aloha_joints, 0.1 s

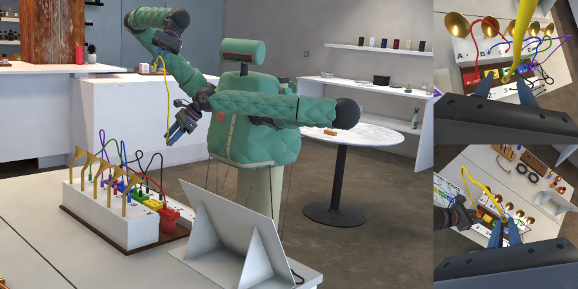R joints 135 17 -97 99 -81 77 -145, 695 152 625, 57 12 -81, 64 -68 35, 12. L joints 120 68 -110 126 -89 53 -141, 702 258 351, 48 -41 -78, -41 -89 21, 50. Torso joints 612. Base. Camera 1754 1642 780, -66 -71 -25, -74 67 6
[2.086, 1.187, -1.912, 2.191, -1.554, 0.920, -2.462, 0.45, 2.355, 0.295, -1.696, 1.735, -1.415, 1.348, -2.530, 0.11, 0.612, 0.000, 0.000, 0.000]

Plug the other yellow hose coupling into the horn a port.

[2.086, 1.186, -1.911, 2.190, -1.552, 0.920, -2.462, 0.09, 2.354, 0.295, -1.696, 1.735, -1.416, 1.347, -2.529, 0.00, 0.612, 0.000, 0.000, 0.000]
